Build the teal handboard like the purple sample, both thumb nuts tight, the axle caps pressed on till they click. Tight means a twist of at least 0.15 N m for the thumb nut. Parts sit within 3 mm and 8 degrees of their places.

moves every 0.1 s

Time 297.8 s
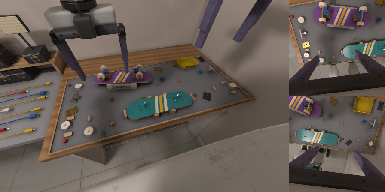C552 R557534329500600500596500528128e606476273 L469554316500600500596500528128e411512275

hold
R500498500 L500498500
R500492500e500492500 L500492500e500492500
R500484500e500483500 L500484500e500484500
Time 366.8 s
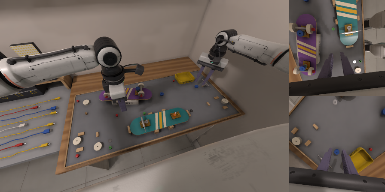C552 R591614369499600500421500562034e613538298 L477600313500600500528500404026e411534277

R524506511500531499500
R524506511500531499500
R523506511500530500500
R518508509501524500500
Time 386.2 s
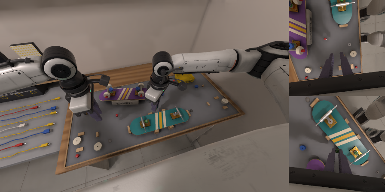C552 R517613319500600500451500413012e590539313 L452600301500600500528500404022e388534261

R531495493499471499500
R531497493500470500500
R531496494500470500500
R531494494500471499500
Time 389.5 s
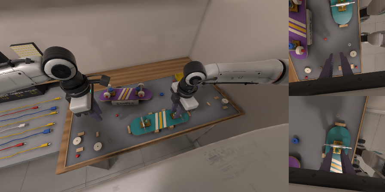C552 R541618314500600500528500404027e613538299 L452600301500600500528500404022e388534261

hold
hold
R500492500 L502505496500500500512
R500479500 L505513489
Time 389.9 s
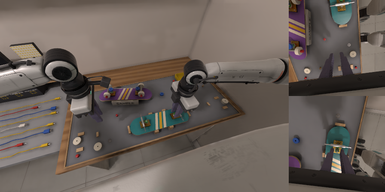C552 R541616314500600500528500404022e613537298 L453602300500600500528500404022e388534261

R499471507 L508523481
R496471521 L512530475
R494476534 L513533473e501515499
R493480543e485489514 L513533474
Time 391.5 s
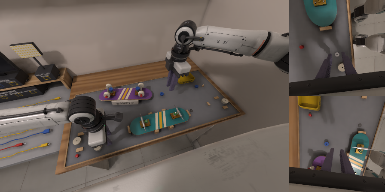C552 R536600344500600500528500404022e601531308 L459625284500600500528500404034e389547260

L499519499
L500512500
L500506500
hold
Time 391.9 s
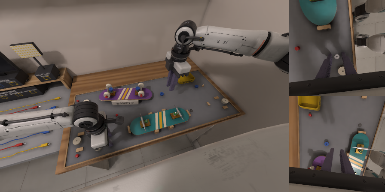C552 R536600344500600500528500404022e601531308 L459631284500600500528500404034e390550259

L500501500
L500501500500500500474
hold
hold
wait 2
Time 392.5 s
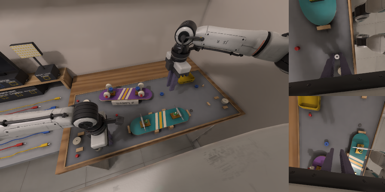C552 R536600344500600500528500404022e601531308 L459631284500600500528500404017e390550259

hold
hold
hold
L500494501
L502487502
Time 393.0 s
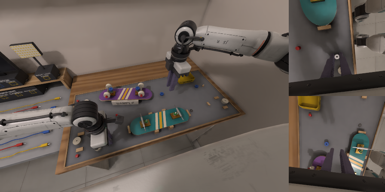C552 R536600344500600500528500404022e602531308 L460629284500600500528500404017e390549259

L513480505
L525477510
L535479515e529491528
L540483518e535492529
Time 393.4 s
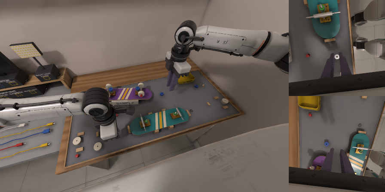C552 R536600344500600500528500404022e601531308 L471620289500600500528500404017e398546267

L543484518e538494527
L543484518
L543484518
L542484518
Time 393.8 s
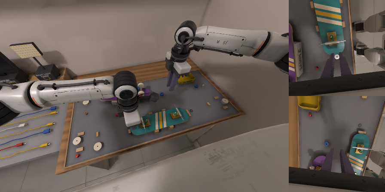C552 R536600344500600500528500404022e601531308 L491613297499600499528500404017e416544279

L541484517
L537488515
L525498511
L512507506
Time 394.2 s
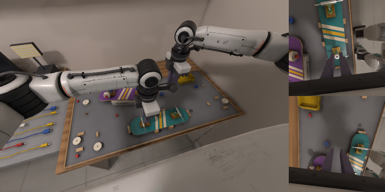C552 R535600344500600500528500404022e601531308 L504610303499600500528500404017e431542283

L504507502
hold
hold
hold
L499503500
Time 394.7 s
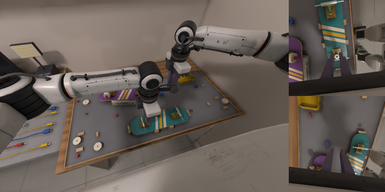C552 R536600344500600500528500404022e601531308 L505611303500600500528500404017e432543283

L499505500
L500507500
L500508501
hold
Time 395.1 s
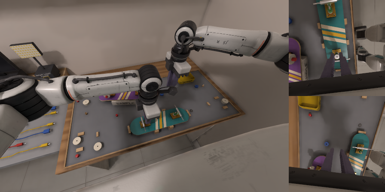C552 R536600344500600500528500404022e601531308 L504614304500600500528500404017e432544283

L500502500
hold
hold
L500503500
L500505500
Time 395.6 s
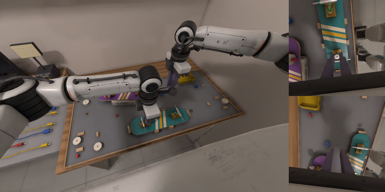C552 R536600344500600500528500404022e601531308 L504615304500600500528500404017e432545283

L500505500
L500504500
hold
hold
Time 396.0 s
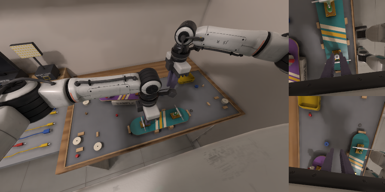C552 R536600344500600500528500404022e601531308 L504617304500600500528500404017e432546283

hold
L500500500500500500514
L500500500500500500509
hold
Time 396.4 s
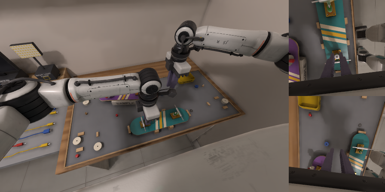C552 R536600344500600500528500404022e601531308 L504617304500600500528500404017e432546283

hold
hold
hold
R502501499500500500512 L500498500
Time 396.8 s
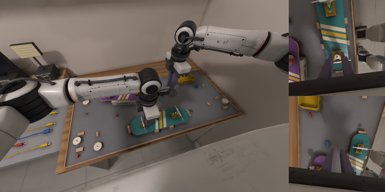C552 R536600344500600500528500404022e602531308 L504617304500600500528500404026e432546283

R511506494 L500488500
R522513488 L498478501e497486502
R533519483 L487474504e487484500
R540523480 L474474509e477485497
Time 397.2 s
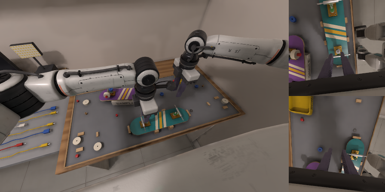C552 R547607338500600500528500404034e610533302 L500607305500600500528500404026e430541283

R541524479 L463477513e470487494
R541524479 L458481515e466489491
R540523479 L458483516
R537523481 L462486514
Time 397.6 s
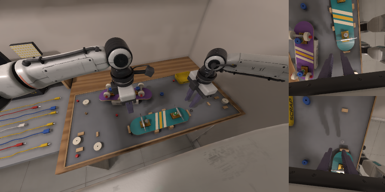C552 R565617329500600500528500404034e623534287 L483598312500600500528500404026e416536280

R525521488 L473496510
R512518494 L486506505
R504511498 L494507502
L498503501
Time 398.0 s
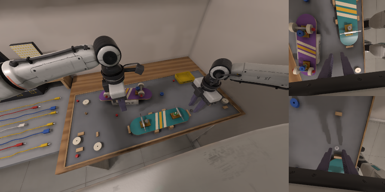C552 R570623326500600500528500404034e627535282 L477599313500600500528500404026e411536277

hold
hold
R500511501
R499521501
R499520500
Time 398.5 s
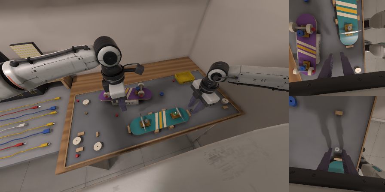C552 R570628326500600500528500404034e626536283 L477600314500600500528500404026e411536277

R500512500
R500505500
R500502500
hold
R500501500500500500474
hold
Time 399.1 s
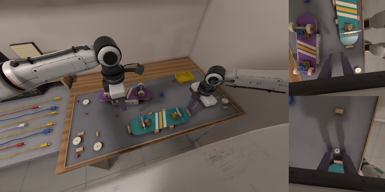C552 R570631327500600500528500404034e626537284 L477600314500600500528500404026e411536278

hold
hold
hold
hold
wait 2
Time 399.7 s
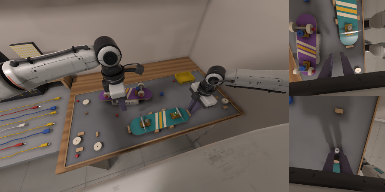C552 R570631326500600500528500404016e626537284 L477600314500600500528500404026e411536278

R500494500
R499486500
R494475498
R487467494
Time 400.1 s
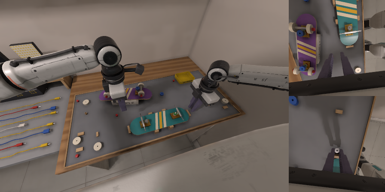C552 R568623326500600500528500404016e626536283 L477600314500600500528500404026e411536277

R477466491
R469470487e492493514
R464477485
R461484484
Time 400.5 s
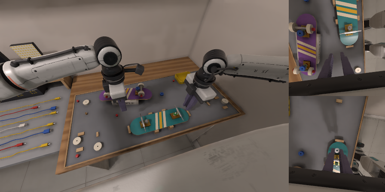C552 R554611320500600500528500404016e623534288 L477600314500600500528500404026e411536278

R461490484
R465495485
R476503490
R488508495
